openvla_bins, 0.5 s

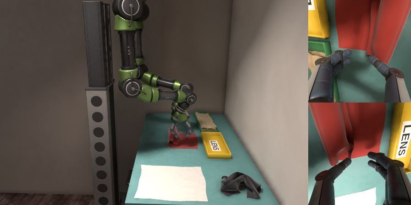R 163 190 1524, 19 94 27, 98 -17 -11, 39, tips 0 -29 145, 12 27 147, -12 27 147. L 177 137 1702, 19 94 27, -98 17 11, 39, tips 0 29 145, 12 -27 147, -12 -28 147. Base. Camera 1491, -1 -96 -28

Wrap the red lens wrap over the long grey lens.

129 117 130 129 130 121 140 128 113 129 128 142 128 128 142 128 129 121 134 127 129 126 78 128 128 128 128 128 128 128 128 128 128 128 128
